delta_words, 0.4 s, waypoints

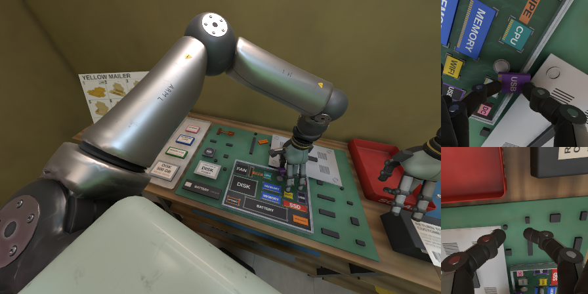R 516 416 224, 0 100 0, -32 0 -95, 21, tips 0 -20 145, 23 102 129, 0 19 147, -23 102 129. L 251 489 327, -1 100 2, -11 -2 99, 23, tips 0 18 145, 23 -88 140, 0 -23 147, -23 -87 141. Base. Head 30 48. Camera 551, 0 74 67, 100 0 0

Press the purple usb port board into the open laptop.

R right 0 open 1t500500500i500500500m500500500r500500501 L right 38 down 1 near 79 cw 18 close 15t500495499i500500500m500506499r500500501 B500500500
